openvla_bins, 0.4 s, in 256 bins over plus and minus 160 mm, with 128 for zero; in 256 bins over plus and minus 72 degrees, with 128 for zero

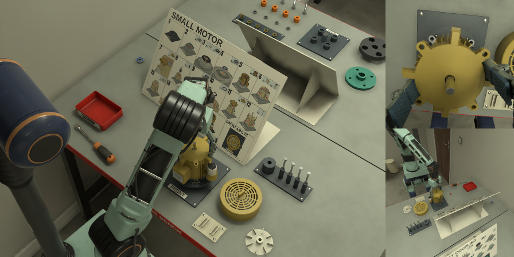R 6 63 1603, -1 62 78, 95 25 -19, 100. Base. Camera 1458, 1 -62 -78

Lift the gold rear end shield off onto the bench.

128 128 128 128 128 128 166 128 128 128
